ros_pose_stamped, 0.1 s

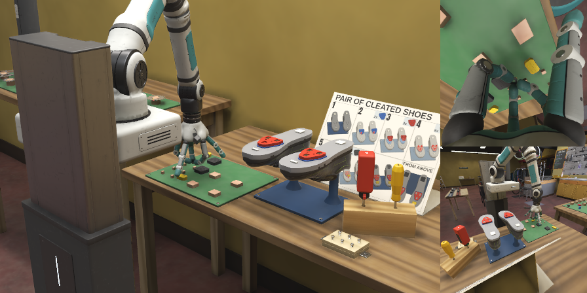R 478 198 48, 0 0 -100, -2 100 0, 11, tips 0 -13 132, 104 -34 137, 8 11 132, -9 11 132, -105 -34 136. Base. Camera -800 -1197 809, 66 66 -35, 70 -71 -2
pose: {position: {x: 0.4775, y: 0.1979, z: 0.0485}, orientation: {x: -0.012, y: 1.000, z: -0.001, w: 0.001}}
gripper: {position: 0.0113}
thumb: {thumb_x: 0.0000, thumb_y: -0.0132, thumb_z: 0.1320}
index: {index_x: 0.1045, index_y: -0.0337, index_z: 0.1366}
middle: {middle_x: 0.0082, middle_y: 0.0107, middle_z: 0.1320}
ring: {ring_x: -0.0085, ring_y: 0.0114, ring_z: 0.1322}
little: {little_x: -0.1046, little_y: -0.0341, little_z: 0.1360}
base: {forward: 0.0000, left: 0.0000, turn_left: 0.000}

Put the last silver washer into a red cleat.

pose: {position: {x: 0.4783, y: 0.1674, z: 0.0924}, orientation: {x: 0.066, y: 0.998, z: -0.002, w: -0.002}}
gripper: {position: 0.0088}
thumb: {thumb_x: 0.0000, thumb_y: -0.0123, thumb_z: 0.1320}
index: {index_x: 0.1073, index_y: -0.0344, index_z: 0.1341}
middle: {middle_x: 0.0071, middle_y: 0.0101, middle_z: 0.1310}
ring: {ring_x: -0.0073, ring_y: 0.0105, ring_z: 0.1311}
little: {little_x: -0.1041, little_y: -0.0341, little_z: 0.1363}
base: {forward: -0.0001, left: 0.0000, turn_left: 0.000}
